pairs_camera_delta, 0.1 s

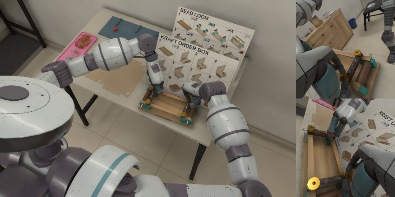R 212 11 1377, 6 53 85, -46 -74 49, 9, tips 24 38 133, 26 81 135, 9 54 80. L 39 -54 1427, 5 52 85, -46 -74 48, 9, tips 24 -38 133, 26 -81 135, 9 -54 82. Base. Camera 2068, -5 -53 -85

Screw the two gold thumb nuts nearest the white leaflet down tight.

R: position x=+0 y=-1 z=+0 rotation rx=-0.9 ry=-10.8 rz=-17.4 grip=+1 thumb thumb_x=+0 thumb_y=-2 thumb_z=+0 index index_x=+0 index_y=+0 index_z=-1 middle middle_x=+0 middle_y=+0 middle_z=+0 | L: position x=-3 y=-1 z=+2 rotation rx=-0.9 ry=-10.8 rz=-17.4 grip=+1 thumb thumb_x=+0 thumb_y=+0 thumb_z=-1 index index_x=+0 index_y=-1 index_z=+0 middle middle_x=+0 middle_y=+0 middle_z=+1 | base forward=+0 left=+0 turn_left=+0.0
